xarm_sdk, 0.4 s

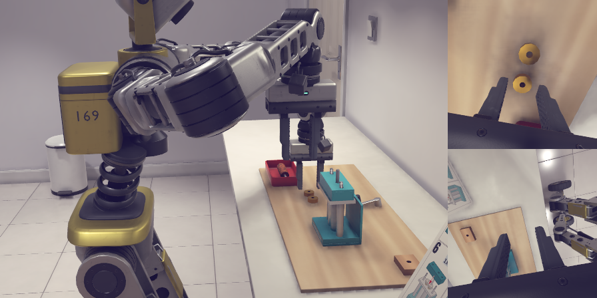R 316 -263 292, 0 0 -100, -100 1 0, 36. L 440 229 44, -1 1 -100, -100 1 1, 41. Base. Camera 140 -1178 581, 5 96 -29, 100 -6 -3
right.set_servo_cartesian([316.5, -263.1, 292.0, 179.8, -0.1, -90.6])
right.set_gripper_position(279)
left.set_servo_cartesian([439.9, 229.2, 43.8, 179.6, 0.3, -90.7])
left.set_gripper_position(313)
base.move(0.0, 0.0, 0.0)

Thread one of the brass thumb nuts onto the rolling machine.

right.set_servo_cartesian([316.5, -263.1, 292.1, 179.8, -0.1, -90.6])
left.set_servo_cartesian([439.7, 230.1, 26.5, 179.7, 0.3, -90.6])
left.set_gripper_position(4)
